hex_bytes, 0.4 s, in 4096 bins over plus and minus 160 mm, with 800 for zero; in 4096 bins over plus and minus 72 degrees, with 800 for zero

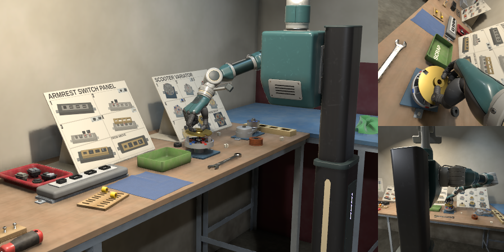R 33 429 1923, 1 100 -2, -71 -1 -71, 12, tips 23 28 108, 17 64 109, 6 45 62, -10 43 56, -22 42 51. Base. Camera 515, 0 21 98, 100 0 0

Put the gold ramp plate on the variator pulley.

7FB8018057FB83A79AFFF8008008007F881580A800800800800800800800800800800800800
